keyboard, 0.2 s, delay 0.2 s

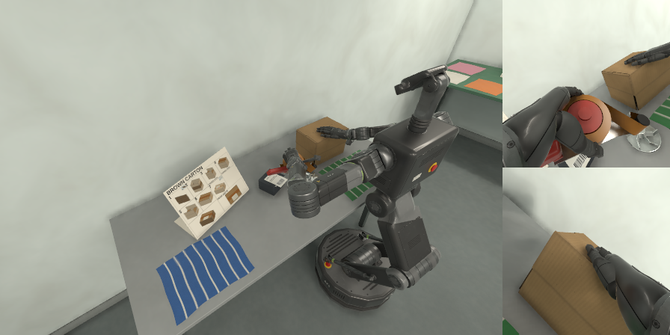R 409 938 1226, -34 90 28, -66 -44 61, 29, tips 56 104 74, 27 143 97, 4 153 102, -18 145 98, -40 123 85. L 169 858 970, 18 88 43, 23 39 -89, 96, tips 15 9 123, 21 -112 120, 4 -110 124, -12 -108 121, -28 -103 103. Base. Camera 1876, -5 67 74, 100 8 0

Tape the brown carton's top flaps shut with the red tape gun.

R> x4 L> d13 r14 w24 i1 e4 j6 x6 index 0 1 0 middle 0 1 0 ring 0 1 0 little 0 -1 -1
